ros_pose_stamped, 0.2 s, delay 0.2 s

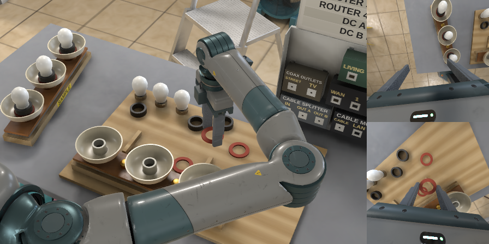R 588 -306 995, 1 0 -100, -72 -70 -1, 57. L 564 410 1205, 0 0 -100, 0 -100 0, 128. Base. Camera -264 -633 1917, 65 31 -70, 43 -90 -1
right_pose: {position: {x: 0.5885, y: -0.3063, z: 0.9950}, orientation: {x: -0.921, y: 0.390, z: -0.006, w: 0.002}}
right_gripper: {position: 0.0569}
left_pose: {position: {x: 0.5636, y: 0.4101, z: 1.2050}, orientation: {x: 1.000, y: 0.000, z: -0.001, w: 0.001}}
left_gripper: {position: 0.1280}
base: {forward: 0.0000, left: 0.0000, turn_left: 0.000}

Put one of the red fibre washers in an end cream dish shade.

right_pose: {position: {x: 0.4685, y: -0.3394, z: 0.9941}, orientation: {x: -0.921, y: 0.390, z: 0.002, w: 0.000}}
right_gripper: {position: 0.0448}
left_pose: {position: {x: 0.5637, y: 0.4095, z: 1.2053}, orientation: {x: 1.000, y: 0.000, z: -0.001, w: 0.000}}
base: {forward: 0.0001, left: -0.0001, turn_left: 0.000}
